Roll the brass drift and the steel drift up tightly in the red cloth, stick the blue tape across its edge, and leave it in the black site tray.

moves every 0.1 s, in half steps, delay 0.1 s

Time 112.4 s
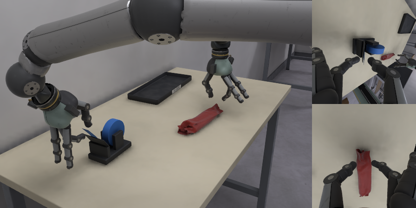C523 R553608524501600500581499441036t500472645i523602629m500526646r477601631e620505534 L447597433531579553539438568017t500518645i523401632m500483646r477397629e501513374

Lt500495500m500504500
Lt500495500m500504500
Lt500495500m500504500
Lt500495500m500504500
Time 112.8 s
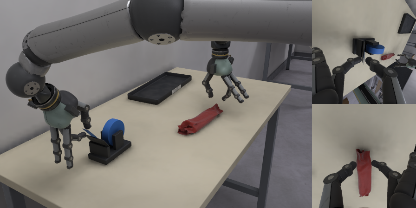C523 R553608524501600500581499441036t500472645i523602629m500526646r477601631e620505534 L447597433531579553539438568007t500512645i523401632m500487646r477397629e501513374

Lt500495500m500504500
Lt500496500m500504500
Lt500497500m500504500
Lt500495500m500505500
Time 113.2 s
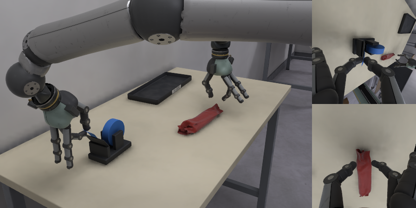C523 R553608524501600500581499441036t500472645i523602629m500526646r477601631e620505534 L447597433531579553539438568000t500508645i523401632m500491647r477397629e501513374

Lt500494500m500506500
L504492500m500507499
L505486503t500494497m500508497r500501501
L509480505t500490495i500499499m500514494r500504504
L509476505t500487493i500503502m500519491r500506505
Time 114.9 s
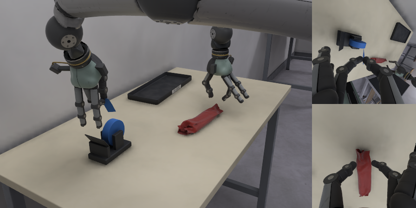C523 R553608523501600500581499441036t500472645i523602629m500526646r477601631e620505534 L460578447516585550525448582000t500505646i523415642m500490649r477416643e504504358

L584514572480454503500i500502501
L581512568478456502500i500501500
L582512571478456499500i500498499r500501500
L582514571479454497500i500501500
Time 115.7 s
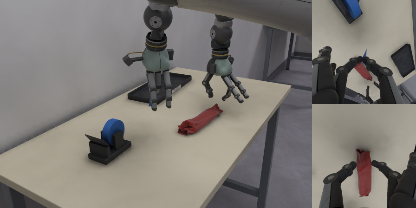C523 R553608524501600500581499441036t500472645i523602629m500526646r477601631e620505534 L494585477491597523465475590000t500505646i523417643m500490649r477421644e503500388

L580512570482454488500i500503501e551470634
L577514568483456489500e556486625
L571522562485458490500i500502501e559500613
L566536558488462489500i500503501e555520599
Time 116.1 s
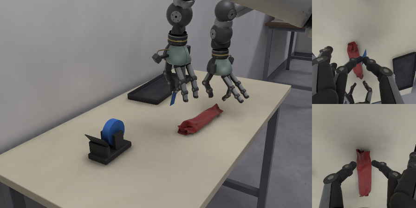C523 R553608524501600500581499441036t500472645i523602629m500526646r477601631e620505534 L511588492494600507435491576000t500505646i523420644m500490649r477422645e513495416

L546544541493472492500e536538571
L522550519e515542538
L505540503e503530515
L500518496501500498500e500514504
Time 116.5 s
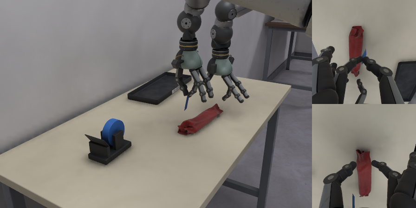C523 R553608524500600500581499441036t500472645i523602629m500526646r477601631e620505534 L521597501499600500421500561000t500505646i523423645m500490649r477422645e521500431

L500500496
hold
hold
hold
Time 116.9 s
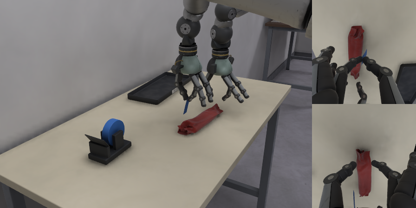C523 R553608524501600500581499441036t500472645i523602629m500526646r477601631e620505534 L521600501500600500421500561000t500505646i523423645m500490649r477422645e521502431

hold
L497500496
hold
hold
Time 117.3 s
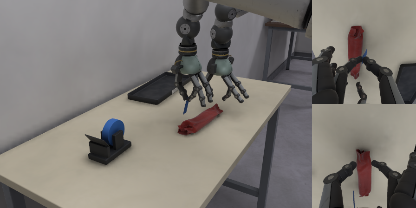C523 R553608524501600500581499441036t500472645i523602629m500526646r477601631e620505534 L521600501500600500421500561000t500505646i523423645m500490649r477422645e521502431

hold
L506512490
L509524480
L513522477
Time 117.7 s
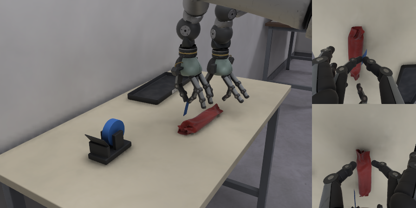C523 R553608524501600500581499441036t500472645i523602629m500526646r477601631e620505534 L521602500500600500421500561000t500505646i523423645m500490649r477422645e520502430

L516512479
L519508483
L518506485
L518508485
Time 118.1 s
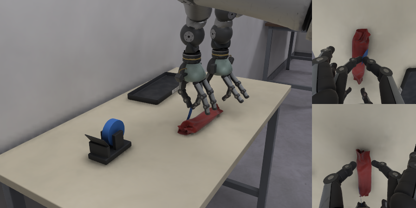C523 R553608524501600500581499441036t500472645i523602629m500526646r477601631e620505534 L524605496500600500421500561000t500505646i523423645m500490649r477422645e518504428

L517510486
L517512486
L516512488
L514512487
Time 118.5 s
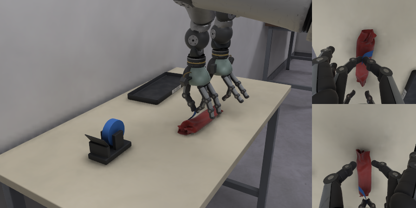C523 R553608524501600500581499441036t500472645i523602629m500526646r477601631e620505534 L528608493500600500421500561000t500505646i523423645m500490649r477422645e516505426

L513512489
L509508491
hold
hold
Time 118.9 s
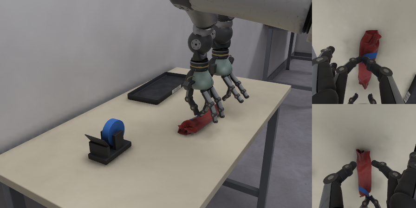C523 R553608524501600500581499441036t500472645i523602629m500526646r477601631e620505534 L530610492500600500421500561000t500505646i523423645m500490649r477422645e516507426

hold
L506506497
L511516492
L510522490
L507520492
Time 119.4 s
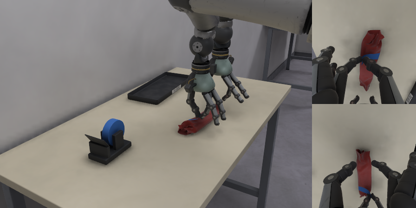C523 R553608524501600500581499441036t500472645i523602629m500526646r477601631e620505534 L531612491500600500421500561000t500505646i523423645m500490649r477422645e516508426

L508520493
L507518495
L504516497
L502514497
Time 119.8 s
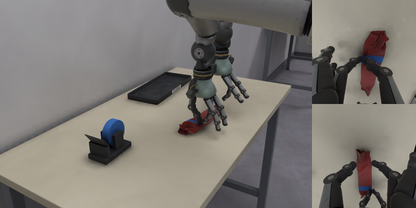C523 R553608524501600500581499441036t500472645i523602629m500526646r477601631e620505534 L532617490500600500421500561000t500505646i523423645m500490649r477422645e515511426

L502512497
L501510498
L501508498
hold
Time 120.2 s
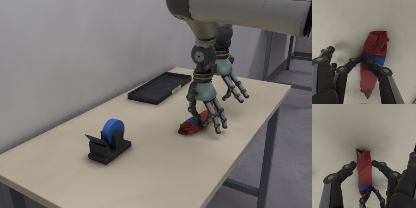C523 R553608524500600500581500441036t500472645i523602629m500526646r477601631e620505534 L532619490500600500421500561000t500505646i523423645m500490649r477422645e515512426

hold
L505506496t500490495i500499500m500519491
L506504494t500498497i500493497m500511494r500494497
L507504495t500514499i500486492m500494497r500484491
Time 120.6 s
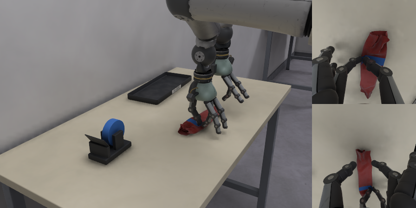C523 R553608524501600500581499441036t500472645i523602629m500526646r477601631e620505534 L533619489500600500421500561000t500505645i523422645m500490649r477422645e515512426

L507504495t500524500i500483490m500483498r500482489
L508502493t500526501i500484489m500480499r500483489
L506498494t500525500i500488491m500485500r500489492
L506498494t500519499i500492494r500493494
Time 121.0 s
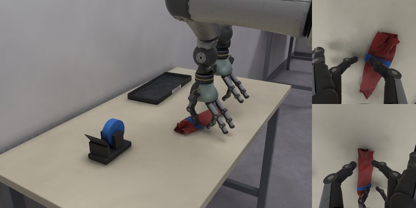C523 R553608524501600500581499441036t500472645i523602629m500526646r477601631e620505534 L534620489500600500421500561032t500524645i523403634m500475646r477402633e515513426

L506498494t500514499m500498500
L506498494r500499499
L506498494t500504500
L506498494t500501500e504494505
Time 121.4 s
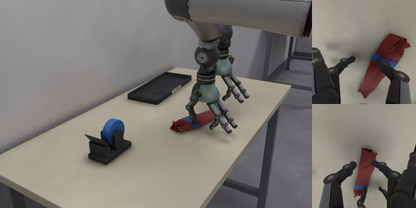C523 R553608524501600500581499441036t500472645i523602629m500526646r477601631e620505534 L535619488500600500421500561050t500539644i523399630m500471646r477400632e515513425

L506498494t500498501i500498498r500497497
L506490497t500495501
L504482497t500493501
L496484503t500493500
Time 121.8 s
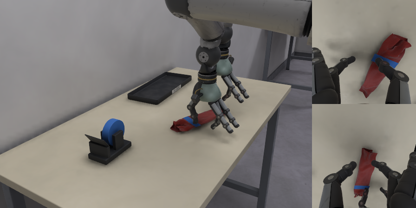C523 R553608524501600500581499441036t500472645i523602629m500526646r477601631e620505534 L536618487500600500421500561048t500536645i523399631m500471646r477399631e515511425

L489490508r500497497
L488500509t500497500
L493506505
L499510502
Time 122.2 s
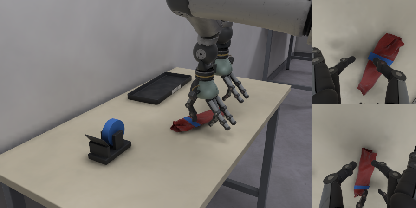C523 R553608524501600500581499441036t500472645i523602629m500526646r477601631e620505534 L534617489500600500421500561043t500531645i523399631m500471646r477400631e515510425

L500510500
hold
L501502498
hold
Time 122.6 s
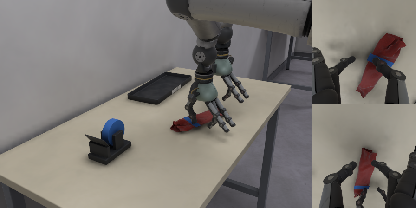C523 R553608524501600500581499441036t500472645i523602629m500526646r477601631e620505534 L533619489500600500421500561042t500530645i523399631m500471646r477400631e515512426

hold
hold
hold
Lt500501500
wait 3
L501504498
L501510498t500501501
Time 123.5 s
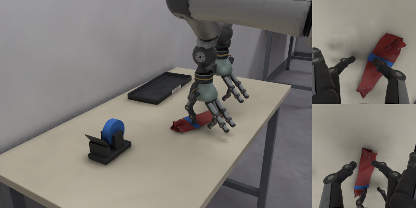C523 R553608524501600500581499441036t500472645i523602629m500526646r477601631e620505534 L533619489500600500421500561042t500530645i523399631m500471646r477400631e515512426

L501512498
L501510498
L501510498
L501508498
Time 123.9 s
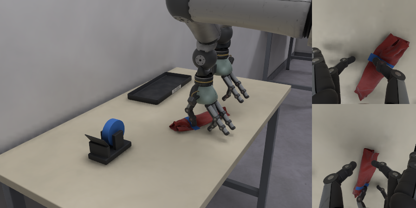C523 R553608524501600500581499441036t500472645i523602629m500526646r477601631e620505534 L533622489500600500421500561042t500531645i523399631m500471646r477400631e515513426

hold
L501502498
hold
hold
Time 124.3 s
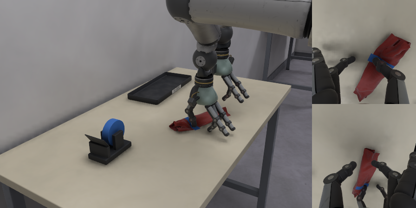C523 R553608524501600500581500441036t500472645i523602629m500526646r477601631e620505534 L533622489500600500421500561042t500530645i523399631m500471646r477400631e515514426

hold
hold
R504498497500502500500t500496500m500504500 L501494498t500505500m500497500
R505498496500506500500t500493500m500507500 L501486498t500510499m500493500
R505498496502508501500 L501480498t500515499m500490500
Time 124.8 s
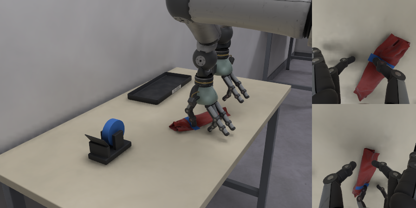C523 R554608524501600500580499440039t500471645i523602629m500528646r477601631e620505534 L533622489500600500421500561045t500532645i523399631m500470646r477400631e515514426

R505498496502508501500 L501478498t500514499
R506496494500508500500 L501474498t500511499
R506496494500510500500 L501470498t500505500
R506498494500512500500 L494464499500504500500t500498500
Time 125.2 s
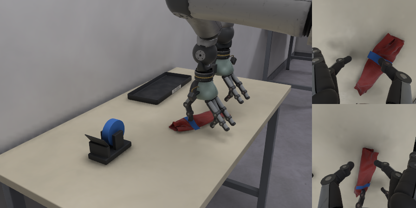C523 R554608523500600500576500435049t500466645i523602629m500533646r477601631e621506534 L533617489500600500421500561067t500546644i523399631m500461646r477400631e515511425

R506498494500512500500 L485464498500506500500t500495501
R505498491500512500500 L473474499500510500500
R505498491500512500500 L462486499500514500500
R506498494500512500500 L454492500500516500500
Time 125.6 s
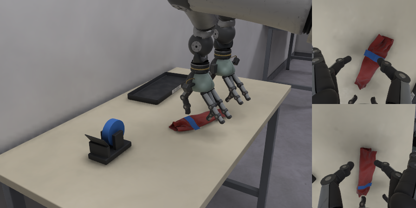C523 R555608521500600500570500429049t500466645i523602629m500533646r477601631e621506535 L529611489500600500425500566064t500542645i523399631m500461646r477400631e514507424

R506498494500512500500 L456492501500516500500
R506498494500510500500 L456492501500516500500
R506498494500508500500 L457492499500516500500
R505498496500506500500 L462492499502514501500
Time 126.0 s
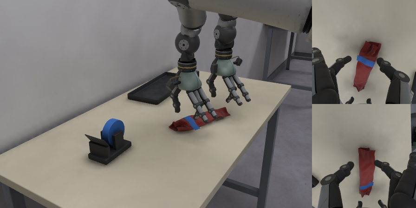C523 R556608521501600500564500423049t500466645i523602629m500533646r477601631e622507535 L519610489501600500433501574063t500541645i523399631m500461646r477400631e514505422

R503498495500506500500 L469494499500512500500
L480496498
hold
R503498499
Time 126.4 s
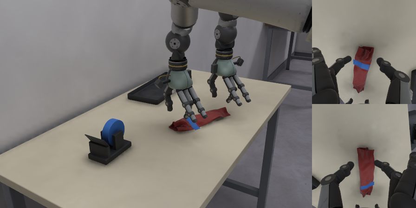C523 R556608520501600500561500421049t500466645i523602629m500533646r477601631e622507535 L513609489501600500439501579063t500541645i523399631m500461646r477400631e514504422

hold
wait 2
R500498500
hold
hold
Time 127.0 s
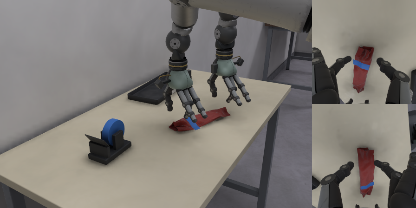C523 R556608520501600500561500421049t500466645i523602629m500533646r477601631e622507536 L513609489501600500438501579063t500541645i523399631m500461646r477400631e514504422

R501500498
hold
R501498498
R501506498r500502498 L502508501
R503522499t500504500i500499501m500493499r500501499 L502524508
R504538500t500501500i500501500m500499500r500502498 L505538512501502503500
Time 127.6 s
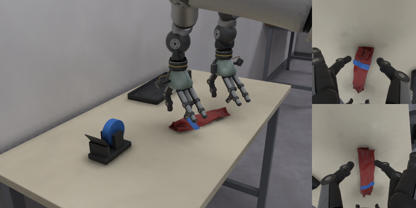C523 R556608520501600500561500421049t500466645i523602629m500533646r477601631e622507535 L513609490501600500438501579063t500541645i523399631m500461646r477400631e514505422

R503544502501500503500t500502500m500497500r500502498 L506544515e512528527
R503542502t500509499i500496503m500489498r500500499 L505542512e513522526
R503530502t500501500i500499500m500500501r500503497 L503530506e507522516
R504524497i500503498 L503524499e504520509
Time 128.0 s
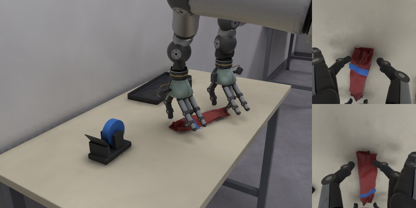C523 R556617521500600500561500421041t500469645i523601631m500527646r477599632e621512536 L513618493500600500439500579063t500541645i523399631m500461646r477400631e516510427

R500516496i500502498m500506501r500504496 L501516498
R502512497i500504496r500504496 L501512498
Ri500502498
Rr500504496
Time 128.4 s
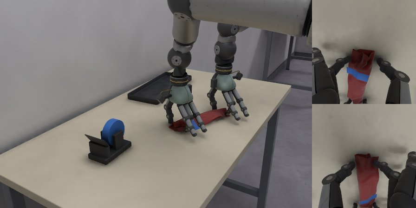C523 R556622520500600500561500421043t500469645i523601631m500529647r477599632e621515536 L513623493499600500439500579063t500541645i523399631m500461646r477400631e516513428

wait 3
Rt500501500m500499500r500504496 Lt500498500i500498498m500502501r500498498
R500498500t500505500m500495500 L501498498t500495500m500505501
Lm500505500
R501500498m500495500r500504496 L501500498t500495500m500505500
Rt500504500m500496500 Lt500495500m500505500
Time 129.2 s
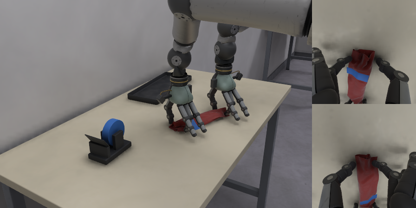C523 R556622521500600500561500421037t500472645i523602629m500526646r477598633e620515535 L514623493500600500439500579057t500538645i523400631m500463647r477400632e516513428

Rt500504500m500496500 Lt500495500m500505500
Rt500504500m500496500 Lt500495500m500505500
Rt500504500m500496500 Lt500495500m500505500
Rt500504500m500496500 Lt500495500m500505500
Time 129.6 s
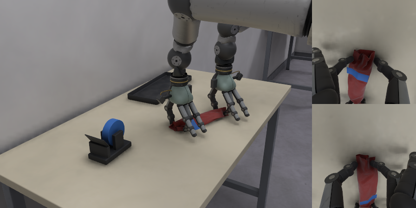C523 R556622520500600500561500421028t500476645i523602629m500522646r477598633e620515535 L514623493500600500439500579048t500533645i523400631m500467647r477400632e516513428

Rt500504500m500496500 Lt500494500m500505500
Rt500504500m500496500 Lt500494500m500505500
Rt500504500m500496500 Lt500494500m500505500
Rt500504500m500496500 Lt500494500m500505500
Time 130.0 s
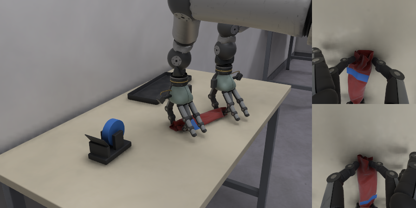C523 R556622521500600500561500421019t500480645i523602629m500517646r477598633e620515536 L513623493500600500439500579038t500528645i523400631m500472647r477400632e516513428

Rt500504500 Lt500494500m500505500
Rt500504500m500496500 Lt500494500m500505500
Rt500504500 Lt500494500m500505500
Rt500504500m500496500 Lt500494500m500505500
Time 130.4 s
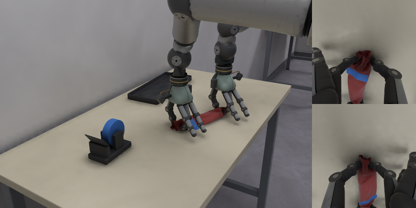C523 R556622521500600500561500421011t500484645i523602629m500513646r477598633e620515536 L513623493499600500439499579027t500522645i523400631m500477647r477400632e516513428

Rt500504500m500496500 Lt500494500m500505500
Rt500504500 Lt500494500m500505500
Rt500504500m500496500 Lt500494500m500505500
Rt500505500m500496500 Lt500494500m500506500
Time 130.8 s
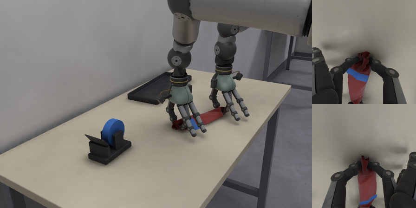C523 R556622520500600500561500421004t500488645i523602629m500510646r477598633e620515536 L513623493499600500439499579016t500516645i523400631m500482647r477400632e516513428

Rt500505500m500495500 Lt500494500m500506500
Rt500506500m500494500 Lt500494499m500506499
R503500499t500502499m500498499 Lt500494499m500507499
R504494497t500511495i500498502m500485493r500503497 L505494496t500494499m500507499
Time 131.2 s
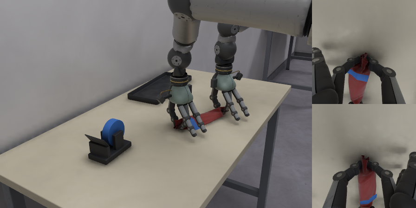C523 R556621520499600500561501421002t500490646i523602629m500509648r477598633e620515536 L513623493499600500439499579006t500510645i523400631m500487647r477400632e516513428

R506486494t500519490i500494505m500473485r500500499 L506484494t500495500
R507478492t500524487m500466479r500497502 L507478492t500494500m500507500
R508478490i500494505r500496503 L508476490t500499499m500507499
R509480489i500494505m500467480r500497502 L509478489t500497498m500504498
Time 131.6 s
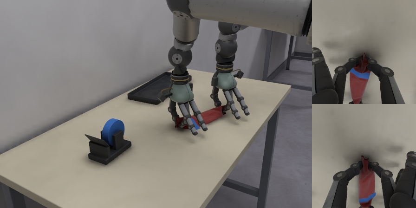C523 R557619520500600500561500421000t500491646i523598633m500509647r477594636e621514536 L514620492500600500439500579001t500508646i523399631m500489648r477400632e516511426

R510480487i500493505r500498501 L510480487t500488495i500499499m500517492r500498498
R510480487i500493505 L510482485t500480490i500502502m500527485r500501501
R512480486i500494504r500501499 L510480485t500475486i500506505m500535478r500505504
R512480486i500494504 L510480485i500507506r500506505
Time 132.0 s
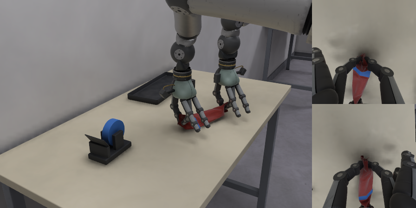C523 R558615517499600500561501421000t500491645i523591639m500509647r477586642e623512537 L516617490500600500439500579000t500507646i523400632m500490648r477401633e514508424

R512480486 L512480486i500507505r500507505
R508486490 L508486490i500506504
Ri500499500 L503494495i500503502r500504503
Lr500505503
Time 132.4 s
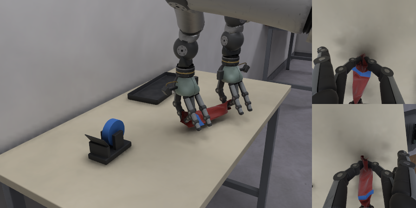C523 R560612515499600501561501421000t500491645i523585642m500509647r477584643e624510537 L518613487499600500439499579000t500507646i523411640m500490648r477409638e513506421

Ri500499500
Ri500497501 Li500498498r500502501
Ri500496502 Lr500503502
Ri500496502 Lr500503502
Ri500496502
